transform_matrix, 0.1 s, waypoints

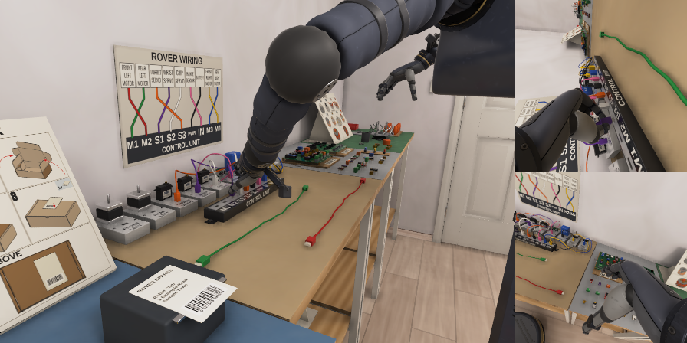R 465 -276 289, -13 31 -94, 92 39 0, 96, tips 15 -12 123, 21 106 124, 4 106 125, -13 107 122, -28 104 102. L 464 384 55, 66 32 -68, -49 87 -6, 1, tips 16 -36 124, 16 -59 125, 7 -45 63, -10 -43 56, -22 -42 51. Base. Camera -299 826 335, 80 -54 -25, -55 -83 2
right matrix: -0.369 0.920 -0.131 0.465 0.865 0.392 0.315 -0.276 0.341 0.003 -0.940 0.289; gripper: 0.096; thumb: 0.015 -0.012 0.123; index: 0.021 0.106 0.124; middle: 0.004 0.106 0.125; ring: -0.013 0.107 0.122; little: -0.028 0.104 0.102
left matrix: -0.571 -0.485 0.662 0.464 -0.366 0.872 0.324 0.384 -0.735 -0.057 -0.676 0.055; gripper: 0.001; thumb: 0.016 -0.036 0.124; index: 0.016 -0.059 0.125; middle: 0.007 -0.045 0.063; ring: -0.010 -0.043 0.056; little: -0.022 -0.042 0.051
base: 0.000 0.000 0.000

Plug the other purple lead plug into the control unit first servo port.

right matrix: -0.360 0.924 -0.130 0.465 0.870 0.383 0.312 -0.275 0.338 -0.001 -0.941 0.289
left matrix: -0.562 -0.496 0.662 0.464 -0.384 0.865 0.323 0.386 -0.733 -0.073 -0.677 0.049; gripper: 0.000; thumb: 0.021 -0.069 0.108; index: 0.023 -0.026 0.107; middle: 0.007 -0.045 0.064; little: -0.021 -0.042 0.051
base: 0.000 0.000 0.001
